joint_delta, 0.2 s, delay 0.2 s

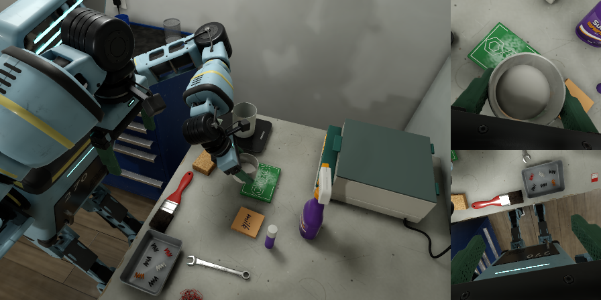R joints 162 19 -85 86 -45 110 -102, 360 -61 393, 0 0 -100, 0 -100 0, 110. L joints 138 34 -108 118 71 -89 111, 521 177 115, 52 26 -81, 45 -89 0, 75. Torso joints 425. Camera 655 -368 808, -23 63 -74, 94 35 0

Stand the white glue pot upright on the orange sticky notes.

R501500501499501500500500 L434360494368471526518490
